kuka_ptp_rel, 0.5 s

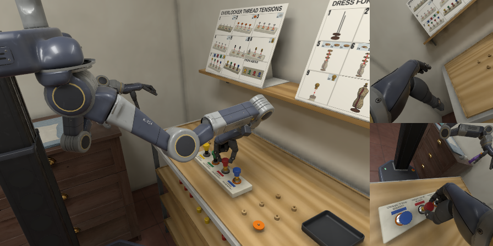R joints 12 55 -22 40 48 -116 -123, 521 -179 88, -1 0 -100, -67 74 1, 12, tips 14 28 124, 15 65 125, 6 45 63, -10 43 56, -22 42 51. L joints 22 -7 30 127 52 -72 -43, 399 351 201, 50 0 -87, -87 0 -50, 96, tips 15 12 123, 21 -106 124, 4 -106 125, -13 -107 122, -28 -104 102. Torso joints 589. Base. Camera 93 -819 589, 36 84 -41, 90 -43 -8

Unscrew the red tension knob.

R: PTP_REL {A1 0.71, A2 -1.43, A3 1.07, A4 2.33, A5 -0.01, A6 0.81, A7 3.24}
R: GRIP(16.1)
R: SET_thumb({thumb_x -2.4, thumb_y -19.8, thumb_z 5.0})
R: SET_index({index_x -2.7, index_y 20.7, index_z 5.4})
L: PTP_REL {A1 -0.02, A2 0.06, A3 -0.02, A4 -0.06, A5 -0.05, A6 0.00, A7 0.01}
